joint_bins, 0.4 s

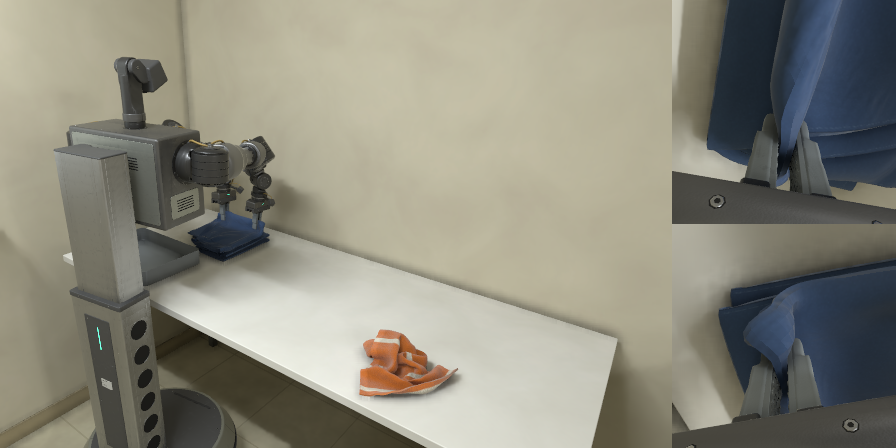R joints 86 -10 -129 42 -58 31 67, 615 -29 77, -8 8 -99, -99 9 9, 8. L joints 88 3 -130 50 -57 30 49, 631 152 77, -9 -6 -99, -99 10 9, 10. Torso joints 806. Base. Camera -994 -1168 850, 84 40 -36, 44 -90 4

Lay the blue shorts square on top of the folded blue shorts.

125 125 123 121 130 130 127 12 125 125 125 121 130 130 126 14 128 128 128 128
